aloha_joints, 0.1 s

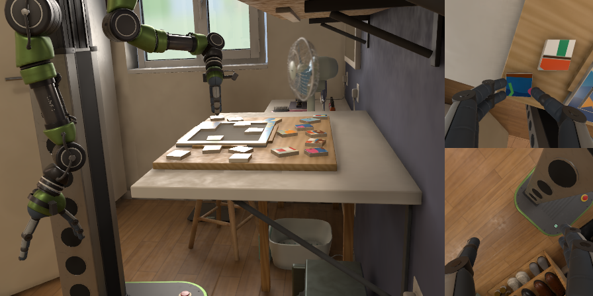R joints -8 -30 41 -25 -49 -19, -105 -266 677, -8 10 -99, 67 74 3, 126, tips 0 -75 146, 12 74 147, -12 74 147. L joints 35 -19 102 35 -101 63, 293 293 916, 1 0 -100, 12 -99 0, 39, tips 0 28 146, 12 -28 146, -12 -28 146. Torso joints 845. Base. Camera 422 -1253 1166, -7 97 -25, 100 6 -5
[0.610, -0.333, 1.776, 0.618, -1.771, 1.098, 0.31, 0.000, 0.028, 0.146, 0.012, -0.028, 0.146, -0.012, -0.028, 0.146, -0.136, -0.517, 0.718, -0.443, -0.859, -0.339, 1.00, 0.000, -0.075, 0.146, 0.012, 0.074, 0.147, -0.012, 0.074, 0.147, 0.845, 0.000, 0.000, 0.000]

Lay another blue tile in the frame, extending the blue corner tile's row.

[0.609, -0.333, 1.777, 0.609, -1.772, 1.104, 0.31, 0.000, 0.028, 0.146, 0.012, -0.028, 0.146, -0.012, -0.027, 0.146, -0.137, -0.517, 0.718, -0.443, -0.859, -0.339, 1.00, 0.000, -0.075, 0.146, 0.012, 0.074, 0.147, -0.012, 0.074, 0.147, 0.845, 0.000, 0.000, 0.000]
